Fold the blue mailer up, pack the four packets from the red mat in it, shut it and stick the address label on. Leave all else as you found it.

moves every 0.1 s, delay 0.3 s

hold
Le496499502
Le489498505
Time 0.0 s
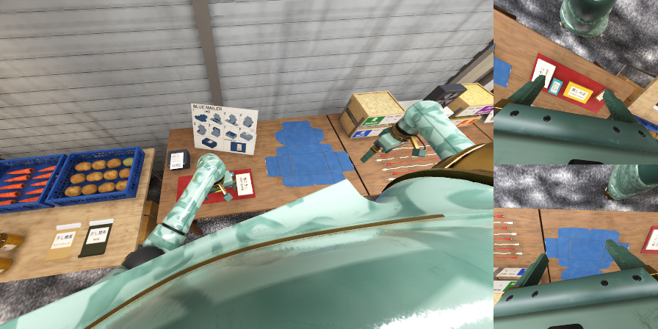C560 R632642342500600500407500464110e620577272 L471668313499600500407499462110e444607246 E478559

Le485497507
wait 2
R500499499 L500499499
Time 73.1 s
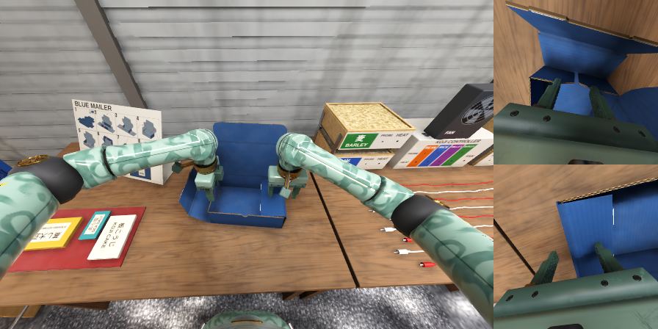C546 R530626329500600499400500508069e587582289 L469624335501600501508499600054e407562298 E500546

R507519500
R509519500500500500483
R508520500
R506520501500500500489
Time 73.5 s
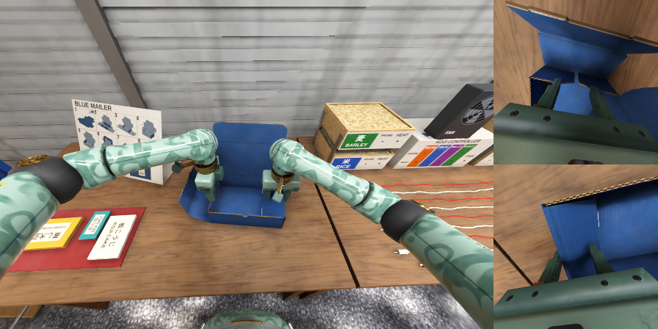C546 R528632329500600500400500508051e585586287 L469624335501600501508499600054e407561298 E500546

R506514501
R507511500499500499490
R507509500499500498490
R507509500499499497490
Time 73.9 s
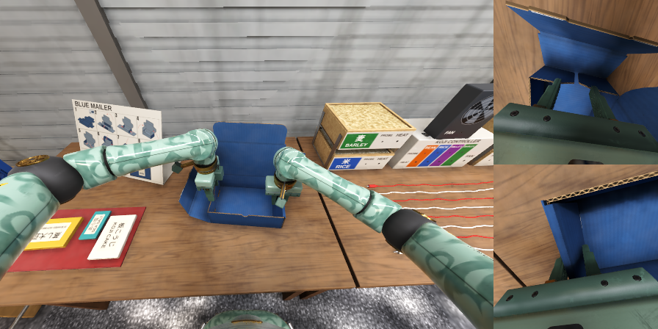C546 R530638329498600501400498509025e586589285 L469624335501600501508499600054e408562298 E500546

hold
hold
hold
hold
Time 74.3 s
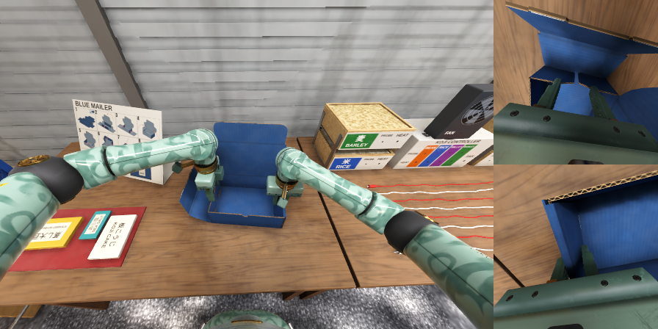C546 R531638329497600500400497509022e587589284 L470624335501600501508499600054e408562298 E500546

R506504500
R506500500
R505499500500499497490
hold
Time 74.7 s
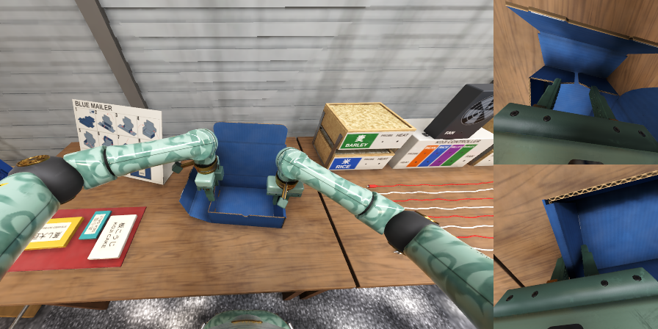C546 R531638329497600500400497509021e587589284 L470624335501600501508499600054e408562298 E500546

hold
hold
hold
hold
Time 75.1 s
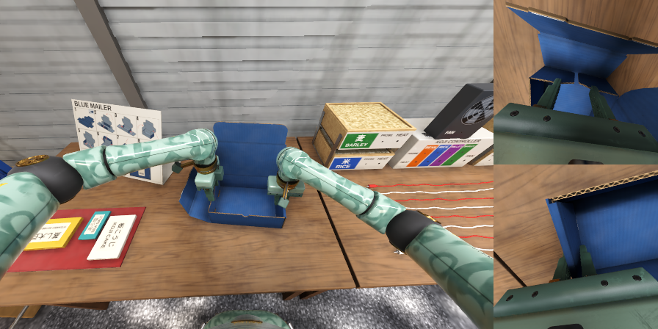C546 R531637329498600500400498509017e587589284 L469624335501600501508499600054e408561298 E500546

R502500501500499498490
L499507500499500501507
R501501501500499498494 L498503500
R499501501500499498500 L497498500499500500500
L497491500
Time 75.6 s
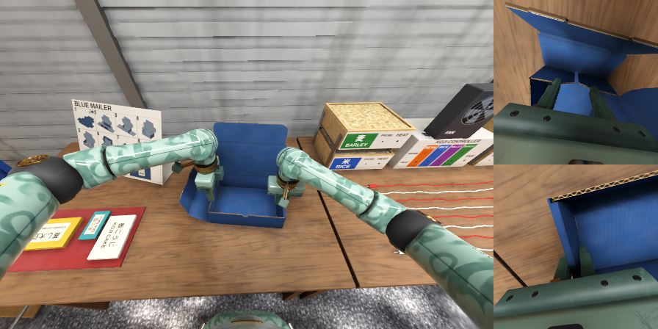C546 R532637329498600500400498509010e587588284 L469624335500600501508499600054e408561298 E500546

L498481500
L499473499500497500500
L497470500500493500500
L492471501500483500503
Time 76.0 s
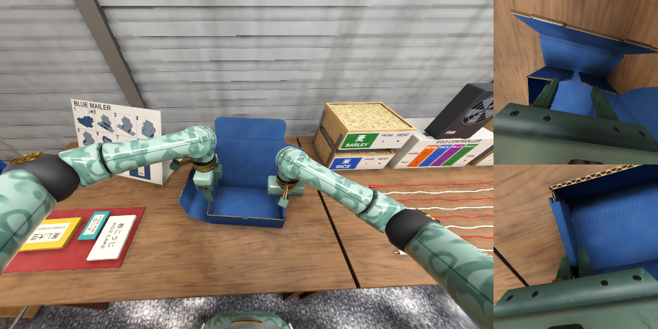C546 R532637329500600500400500508010e587588284 L469619334501600500508500600061e407558298 E500546

L486475501499473500500
R500500499 L478482501499468500500
L473490502499467501500
L470496503500467501500
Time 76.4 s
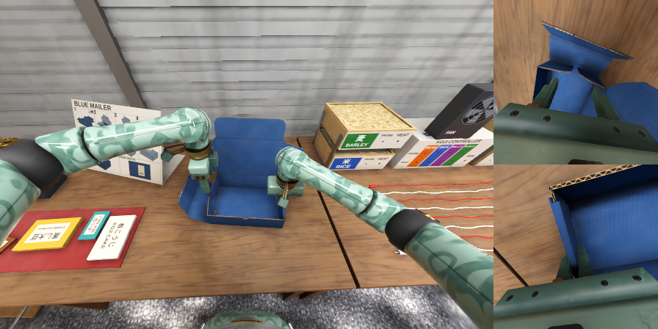C546 R532637329500600500400500508009e587588284 L465607335501600500484500599064e403550298 E500546

L469499502500467500500
L469500502500467500503
L469500502500467500500
L469501502500467500500
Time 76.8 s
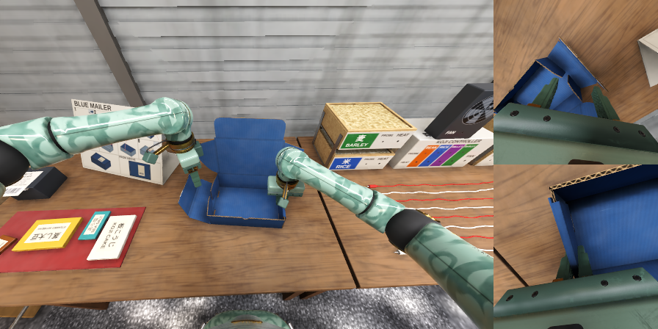C546 R532637328500600500400500508009e587588284 L453605336501600501439500579064e394545293 E500546

L470502502499468500500
L474509502499468501500
L479517502500469501503
L488525500500478501500
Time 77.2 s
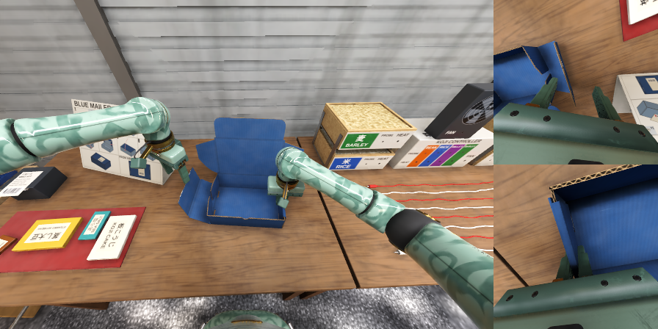C546 R532638328500600500400500508009e587588284 L440605337501600500409501541067e387543288 E500546

L497526500500489500500
L501518499500496500500
hold
hold
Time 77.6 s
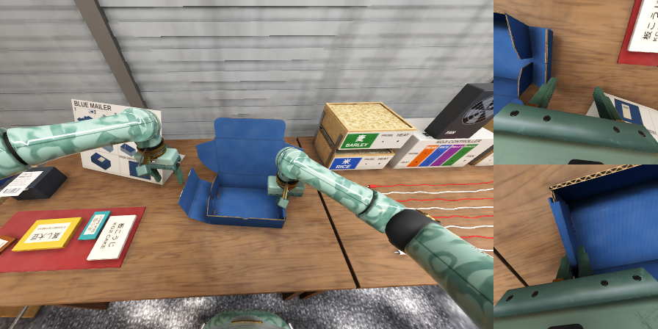C546 R532637328500600500400500508009e587588284 L434615338500600500400500509070e386546286 E500546

hold
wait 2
R500500499 L500499499
R500499498
L500499499
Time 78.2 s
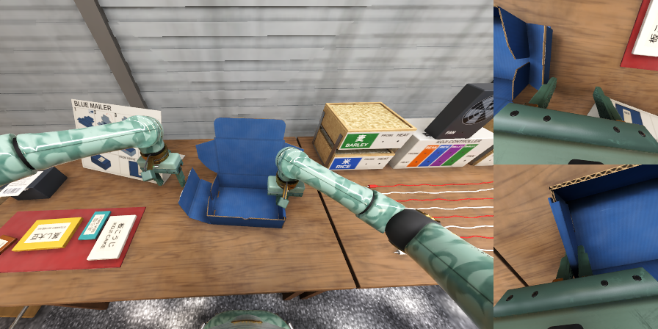C546 R532638328500600500400500508009e587588284 L434616338500600500400500508070e386547286 E500546

hold
hold
L519498495
L537496491
L543495492
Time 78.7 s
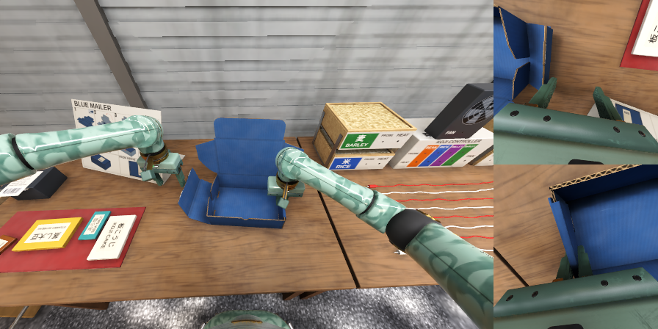C546 R532637328500600500400500508009e587588284 L434616337500600500400500508070e385547286 E500546

L539495495
L533498497
L530502497
L527507498
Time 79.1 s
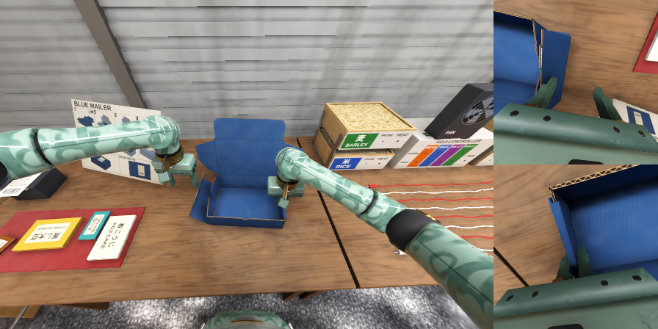C546 R532637328500600500400500508009e587588284 L450614335500600500400500508070e393546292 E500546

L525510498
L515507498
hold
L500500499
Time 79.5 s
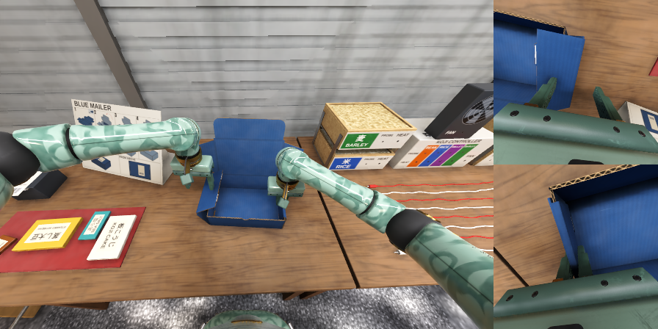C546 R532637328500600500400500508009e587588284 L462617334500600500400500508070e401547297 E500546

hold
L501501499
L508507498
L515514496
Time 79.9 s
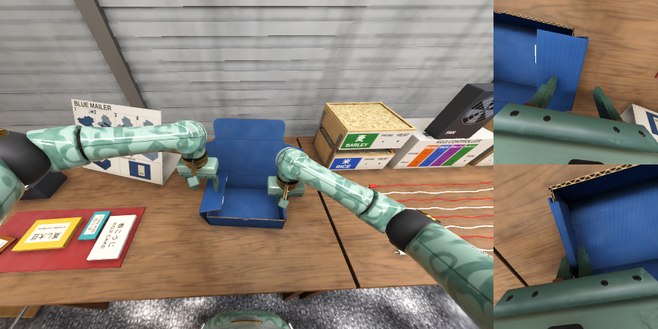C546 R532637328500600500400500508009e587588284 L463617334500600500400500508070e402548298 E500546

L515516496500498500500
L512514498500497500500
L515510498500498500500
L517507499500499500494
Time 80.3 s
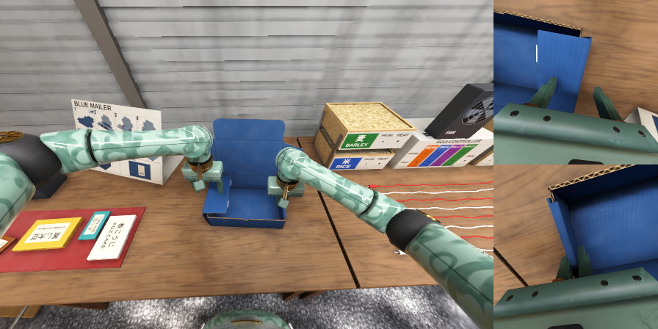C546 R532637328500600500400500508010e587588284 L468622333500600500400500507070e406550299 E500546

L510510499
L499516500500500500484
L493518500
L491517500500500500485
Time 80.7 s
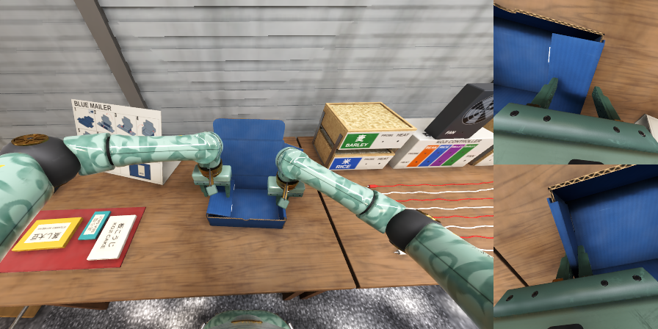C546 R532637328500600500400500508010e587588284 L474626333500600500400500505064e411553301 E500546

L492516499
L493513500501501500489
L493509500
R501500500 L493505500500500501497
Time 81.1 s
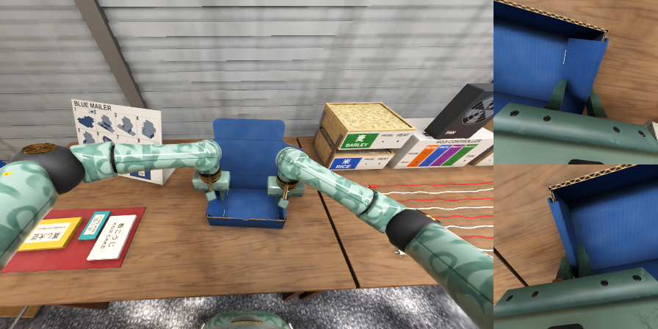C546 R532637328500600500400500508010e587588284 L471633333501600500400501505036e410557300 E500546

L494503500500499501487
hold
L498500500500500501500
L498500500
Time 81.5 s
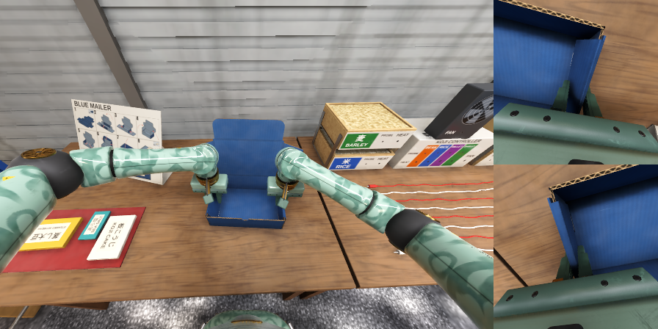C546 R531637328500600500400500508010e587588284 L469635333501600501400501505016e408559299 E500546

R502500500500500500495 L498500500500500501493
R502499500500500500495 L498500500500500500493
R502499500500501499495 L499499500500500500494
L499499500500500500495
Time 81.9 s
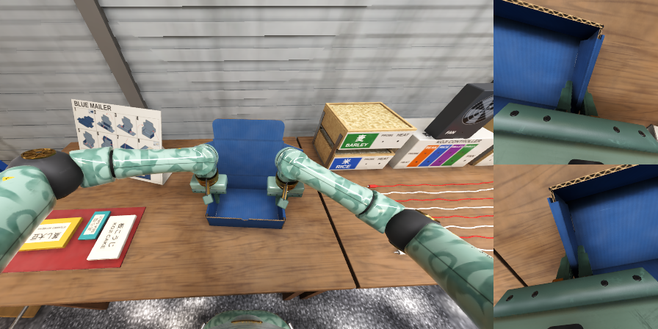C546 R532637328499600500400499508009e587588284 L469636333500600501400500505011e409559299 E500546

R501500500
hold
L500499499500500500500
hold
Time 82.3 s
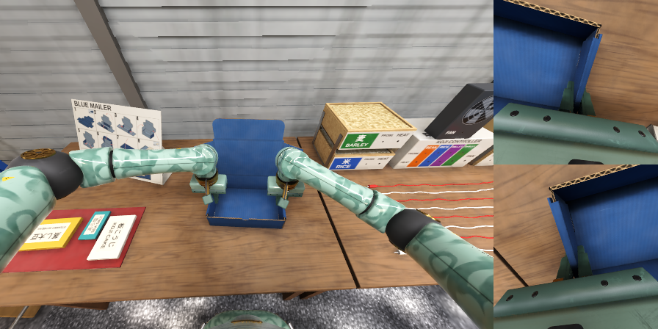C546 R532637328500600500400500508009e587588284 L468636333500600501400500505009e409559299 E500546

hold
hold
hold
R502502500507499496510 L498501500507500503510
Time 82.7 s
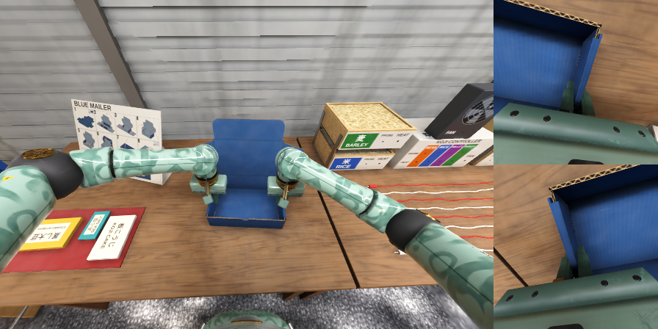C546 R532637328500600500400500507009e587588284 L468636333500600501400500505008e409559299 E500546

R504504500513498493508e502509491 L497502500514501506508
R505504499516498491500 L496503500517501507500
R505501499517498490503 L495501500517501507506
R507500500517498490500 L494500500517502508500
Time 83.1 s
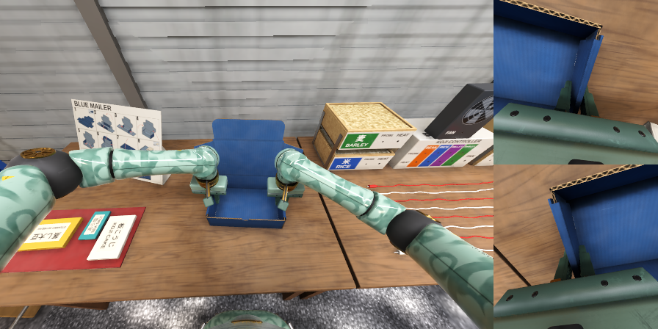C546 R532638328504600509400504506020e588590282 L468636333496599510400495505017e408558299 E500546

R506500500516498490506 L494500500517503508508
R506500500516498490500 L494500500516503508500
R505499499515497491506 L495500500515503508506
R505501499509498494500 L495501500510502506500
